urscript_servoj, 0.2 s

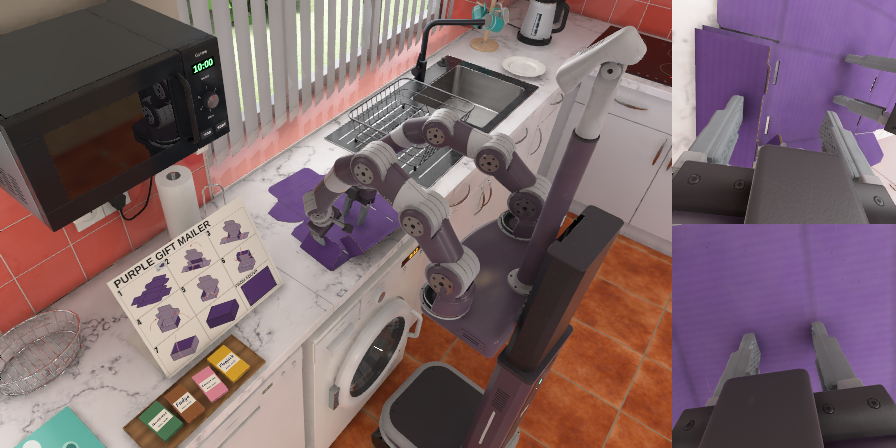R joints -14 51 17 70 27 41 -96, 538 -2 928, 0 31 -95, 100 -1 0, 55. L joints 7 38 12 99 52 36 -50, 506 144 986, 17 -45 -88, -3 -89 45, 80. Torso joints 768. Base. Camera -305 1007 2137, 49 -54 -69, -72 -69 2
servoj([-0.2412, 0.8960, 0.2902, 1.2190, 0.4716, 0.7133, -1.6735]) # right
rq_move(106) # right
servoj([0.1308, 0.6549, 0.2074, 1.7275, 0.9032, 0.6329, -0.8810]) # left
rq_move(38) # left
set_torso([0.768])
set_base([0.000, 0.000, 0.0000])

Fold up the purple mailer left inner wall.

servoj([-0.2420, 0.9199, 0.2910, 1.2025, 0.4790, 0.7111, -1.6825]) # right
servoj([0.1045, 0.7150, 0.2326, 1.6870, 0.9577, 0.6239, -0.9189]) # left
set_base([0.000, 0.000, 0.0006])
